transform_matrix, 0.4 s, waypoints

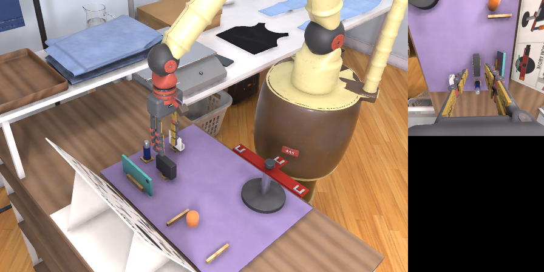R 525 -322 962, -1 2 -100, 93 -38 -1, 46. Camera 1341 134 1741, -72 -30 -62, -42 91 5
matrix: 0.380 0.925 -0.009 0.525 0.925 -0.379 0.017 -0.322 0.012 -0.015 -1.000 0.962; gripper: 0.046

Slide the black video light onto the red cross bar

matrix: 0.371 0.929 -0.002 0.526 0.929 -0.371 0.001 -0.324 0.000 -0.003 -1.000 0.884
